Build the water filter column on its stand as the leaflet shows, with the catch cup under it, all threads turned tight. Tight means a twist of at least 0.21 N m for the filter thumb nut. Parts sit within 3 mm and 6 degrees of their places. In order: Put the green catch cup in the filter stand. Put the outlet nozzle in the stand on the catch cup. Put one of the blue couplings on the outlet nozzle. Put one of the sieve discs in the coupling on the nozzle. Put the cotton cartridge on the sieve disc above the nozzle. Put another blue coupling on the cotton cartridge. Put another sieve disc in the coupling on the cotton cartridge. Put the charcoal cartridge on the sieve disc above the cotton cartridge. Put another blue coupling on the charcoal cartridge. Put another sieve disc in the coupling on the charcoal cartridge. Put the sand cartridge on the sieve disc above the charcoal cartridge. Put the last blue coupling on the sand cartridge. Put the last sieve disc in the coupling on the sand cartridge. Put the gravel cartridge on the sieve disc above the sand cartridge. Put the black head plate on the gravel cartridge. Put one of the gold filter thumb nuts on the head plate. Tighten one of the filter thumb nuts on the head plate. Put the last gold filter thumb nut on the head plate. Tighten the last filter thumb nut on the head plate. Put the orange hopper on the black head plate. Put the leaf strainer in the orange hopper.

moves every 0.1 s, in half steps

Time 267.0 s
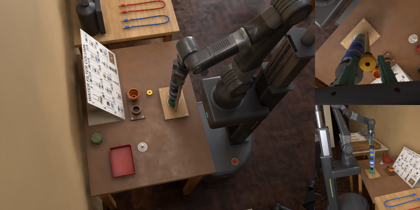C564 R532788423500600500462500408038e612685436

R500500500500396500500
R500500500500396500500
R500500500500398500500
R500500500501398502500
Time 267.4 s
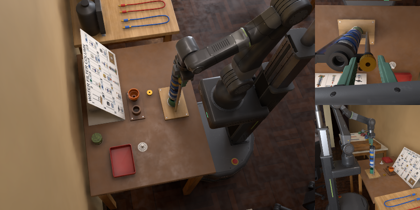C564 R532788423500600499537499407038e612685436

R500500500501396502500
R500500500500396500500
R498500501500396500500
R498500501500396500500
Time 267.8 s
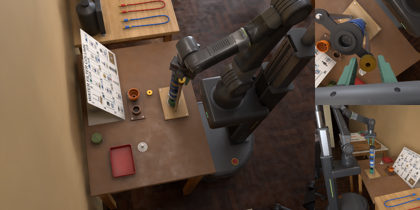C564 R532788423500600499592500461038e612685436

R500500500500396500500
R499500498501396502500
R500500500501396502500
R500500500500396500500
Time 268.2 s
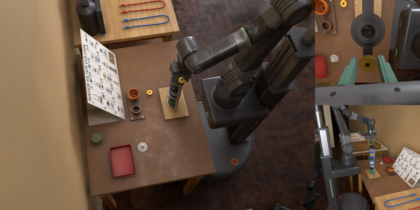C564 R532788423500600500593500537038e612685436

R500500500500398500500
R500500500500398500500
R500500500501396502500
R499500498501396502500
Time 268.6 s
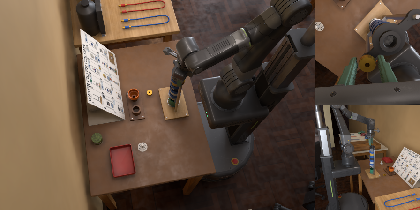C564 R532788423500600500540500592038e612685436

R500500500500396500500
R500500500500404500500
R498500501500440500500
R500500500500478500500
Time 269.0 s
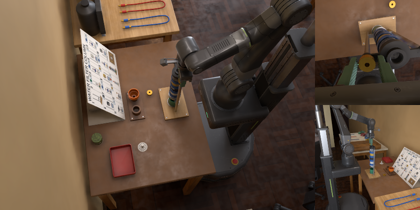C564 R532788423500600500485500599038e612685436

hold
R500500500500500500482
hold
hold
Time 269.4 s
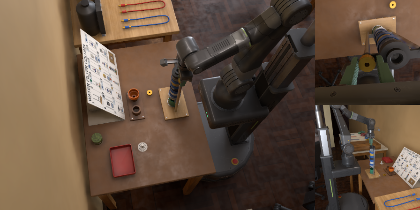C564 R532788423500600500484500599029e612685436

hold
hold
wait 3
R498500501500544500500
R498500501500588500500
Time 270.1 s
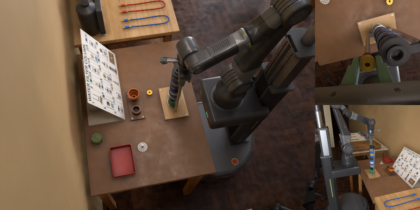C564 R532788423500600500507500600029e612685436

R498500501500602500500
R498500501500604500500
R498500501500604500500
R498500501500604500500
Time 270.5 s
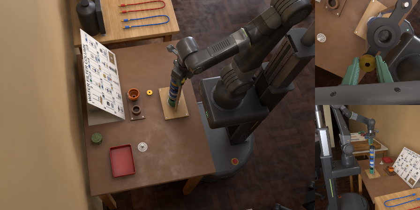C564 R532788423500600500575500566029e612685436

R498500501500604500500
R498500501500606500500
R498500501500606500500
R498500501499604498500
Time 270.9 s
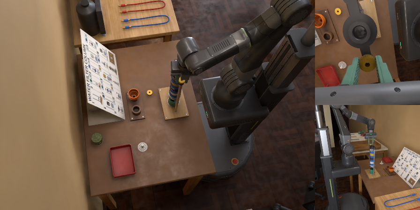C564 R532788423500600500600500494029e612685436

R498500501499604498500
R498500501500604500500
R498500501500604500500
R498500501500604500500
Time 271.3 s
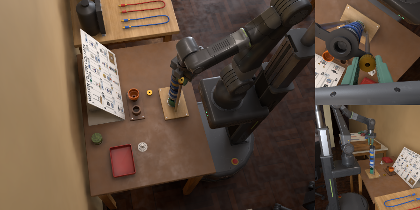C564 R532789423500600500567500425029e612685436

R498500501500604500500
R498500501500604500500
R498500501500604500500
R498500501500604500500
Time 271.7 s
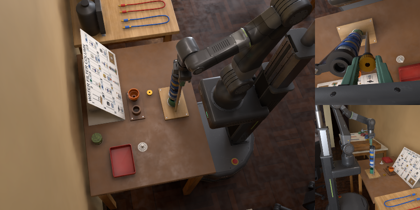C564 R532789423500600500495500400029e612685436

R498500501500604500500
R498500501500604500500
R498500501500606500500
R498500501500606500500
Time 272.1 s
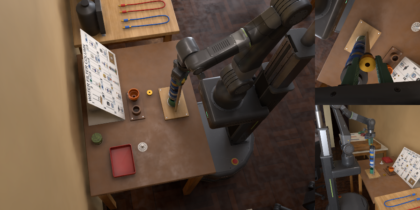C564 R532789423500600500426500433029e612685436

R498500501500604500500
R498500501500604500500
R498500501500604500500
R498500501500604500500
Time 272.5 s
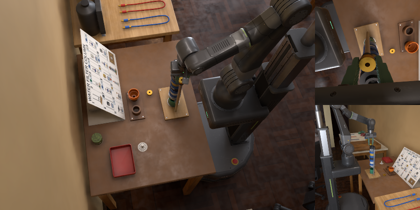C564 R532789423500600500400500505029e612685436

R498500501500604500500
R498500501500604500500
R498500501500604500500
R498500501500598500510
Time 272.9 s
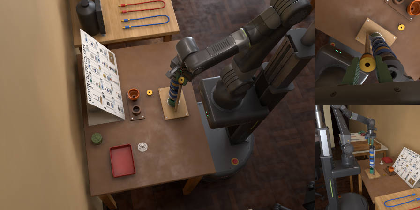C564 R532789423500600500432500573029e612685436

R498500501498562501509
hold
hold
R500500500502492499500
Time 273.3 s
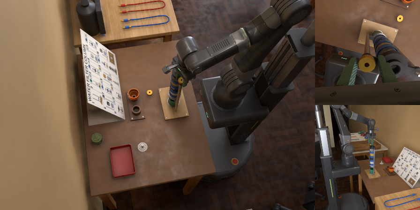C564 R532789423500600499446500584038e612685436

R500500500502456499500
R500500500500418500500
R500498500500400500500
R500498500500396500500
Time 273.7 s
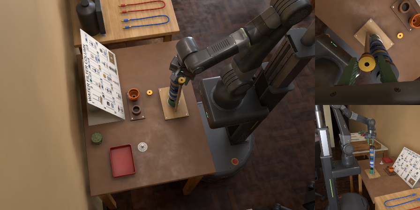C564 R532788423500600500408500539038e612685436

R500500500500396500500
R500500500500396500500
R500500500500396500500
R500500500500396500500
